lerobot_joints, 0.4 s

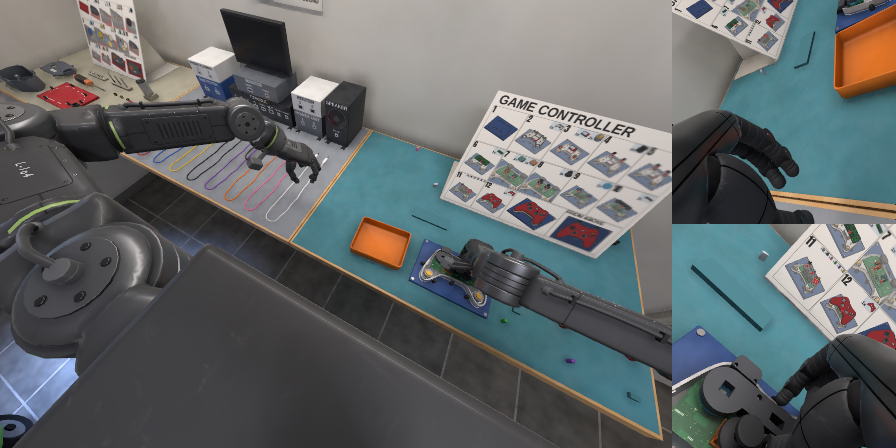R joints 70 50 -102 127 23 -75 92, 444 -138 40, 3 0 -100, 100 1 3, 15, tips 12 20 105, 13 59 105, 5 37 58, -8 35 51, -18 33 47. L joints 92 86 -106 118 99 -43 -25, 430 303 122, 0 0 -100, -64 77 0, 25, tips 12 -20 105, 20 -58 105, 5 -58 105, -8 -34 55, -18 -33 50. Torso joints 761. Base. Head 29 59. Camera 113 34 566, 45 25 -86, 48 -88 0
{"right_j1.pos": 70.4, "right_j2.pos": 49.7, "right_j3.pos": -101.8, "right_j4.pos": 127.4, "right_j5.pos": 23.1, "right_j6.pos": -75.0, "right_j7.pos": 91.7, "right_grip.pos": 19, "right_thumb_x.pos": 12.4, "right_thumb_y.pos": 19.9, "right_thumb_z.pos": 104.8, "right_index_x.pos": 12.8, "right_index_y.pos": 58.6, "right_index_z.pos": 105.2, "right_middle_x.pos": 5.5, "right_middle_y.pos": 36.8, "right_middle_z.pos": 58.4, "right_ring_x.pos": -8.4, "right_ring_y.pos": 34.9, "right_ring_z.pos": 51.2, "right_little_x.pos": -18.4, "right_little_y.pos": 32.8, "right_little_z.pos": 47.5, "left_j1.pos": 91.8, "left_j2.pos": 85.9, "left_j3.pos": -105.5, "left_j4.pos": 118.0, "left_j5.pos": 98.5, "left_j6.pos": -42.9, "left_j7.pos": -25.1, "left_grip.pos": 31, "left_thumb_x.pos": 12.4, "left_thumb_y.pos": -20.1, "left_thumb_z.pos": 104.8, "left_index_x.pos": 19.9, "left_index_y.pos": -58.2, "left_index_z.pos": 105.2, "left_middle_x.pos": 4.8, "left_middle_y.pos": -58.0, "left_middle_z.pos": 105.2, "left_ring_x.pos": -8.2, "left_ring_y.pos": -33.7, "left_ring_z.pos": 55.2, "left_little_x.pos": -18.0, "left_little_y.pos": -32.8, "left_little_z.pos": 49.7, "t1.pos": 760.8, "forward.pos": 0.0, "left.pos": 0.0, "turn_left.pos": 0.0, "pan.pos": 28.8, "tilt.pos": 58.6}

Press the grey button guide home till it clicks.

{"right_j1.pos": 71.2, "right_j2.pos": 50.3, "right_j3.pos": -101.1, "right_j4.pos": 128.9, "right_j5.pos": 24.3, "right_j6.pos": -76.1, "right_j7.pos": 91.4, "right_grip.pos": 18, "right_thumb_x.pos": 12.4, "right_thumb_y.pos": 20.9, "right_thumb_z.pos": 104.8, "right_index_x.pos": 12.0, "right_index_y.pos": 58.5, "right_index_z.pos": 105.2, "right_middle_x.pos": 5.5, "right_middle_y.pos": 37.3, "right_middle_z.pos": 61.8, "right_ring_x.pos": -8.3, "right_ring_y.pos": 33.5, "right_ring_z.pos": 55.5, "right_little_x.pos": -17.3, "right_little_y.pos": 33.1, "right_little_z.pos": 49.5, "left_j1.pos": 91.8, "left_j2.pos": 85.9, "left_j3.pos": -105.5, "left_j4.pos": 118.0, "left_j5.pos": 98.5, "left_j6.pos": -42.9, "left_j7.pos": -25.1, "left_grip.pos": 31, "left_thumb_x.pos": 12.3, "left_thumb_y.pos": -19.4, "left_thumb_z.pos": 104.8, "left_index_x.pos": 19.9, "left_index_y.pos": -58.1, "left_index_z.pos": 105.2, "left_middle_x.pos": 4.8, "left_middle_y.pos": -57.8, "left_middle_z.pos": 105.1, "left_ring_x.pos": -8.3, "left_ring_y.pos": -33.6, "left_ring_z.pos": 54.7, "left_little_x.pos": -17.9, "left_little_y.pos": -33.4, "left_little_z.pos": 49.1, "t1.pos": 760.8, "forward.pos": 0.0, "left.pos": 0.0, "turn_left.pos": 0.0, "pan.pos": 28.8, "tilt.pos": 58.6}
